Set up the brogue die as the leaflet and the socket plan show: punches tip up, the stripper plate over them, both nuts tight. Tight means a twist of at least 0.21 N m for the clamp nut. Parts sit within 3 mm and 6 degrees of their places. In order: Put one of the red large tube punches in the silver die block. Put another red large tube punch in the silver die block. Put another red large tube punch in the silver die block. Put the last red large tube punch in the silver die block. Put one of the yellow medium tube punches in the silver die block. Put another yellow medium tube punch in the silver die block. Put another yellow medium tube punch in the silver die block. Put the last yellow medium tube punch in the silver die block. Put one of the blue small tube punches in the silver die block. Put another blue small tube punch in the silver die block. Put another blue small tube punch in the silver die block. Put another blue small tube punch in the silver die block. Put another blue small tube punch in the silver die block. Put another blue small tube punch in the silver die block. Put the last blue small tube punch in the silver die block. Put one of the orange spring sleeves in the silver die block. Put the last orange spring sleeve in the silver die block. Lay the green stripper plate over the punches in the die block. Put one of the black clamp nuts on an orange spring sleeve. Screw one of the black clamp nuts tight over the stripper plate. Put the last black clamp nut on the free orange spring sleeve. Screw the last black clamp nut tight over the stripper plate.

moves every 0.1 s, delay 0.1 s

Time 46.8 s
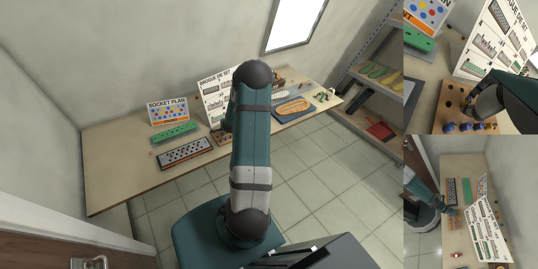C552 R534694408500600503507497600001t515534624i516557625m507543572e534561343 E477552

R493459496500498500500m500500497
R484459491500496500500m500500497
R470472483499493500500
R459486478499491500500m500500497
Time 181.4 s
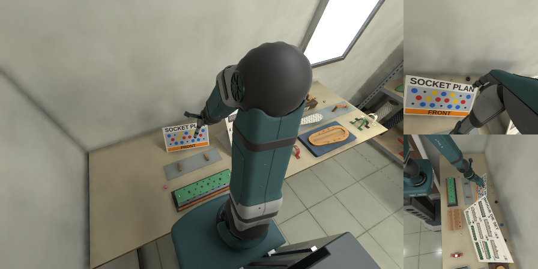C552 R499652383467594498524511597072t515488623i515606624m506544575e526533297 E477552

B565501509
B559501509
B552500507
B544500504
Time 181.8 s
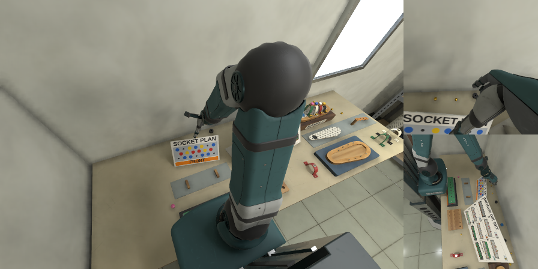C552 R499652383467594498524511596072t515488623i515606624m506544575e526533298 E477552

B535500505
B526500505
B516500502
hold
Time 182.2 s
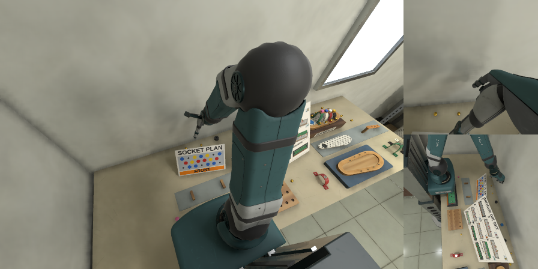C552 R499653383467594498524511596072t515488623i515606624m506544575e525533299 E477552

hold
hold
hold
hold
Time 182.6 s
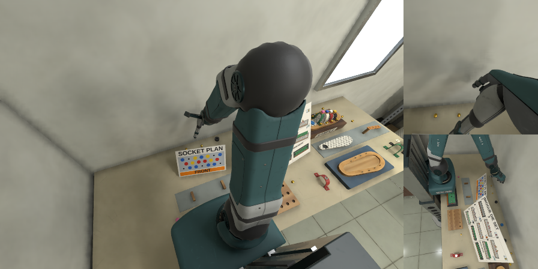C552 R499652383467594498524511597072t515488623i515606624m506544575e524533301 E477552

hold
hold
hold
hold
hold
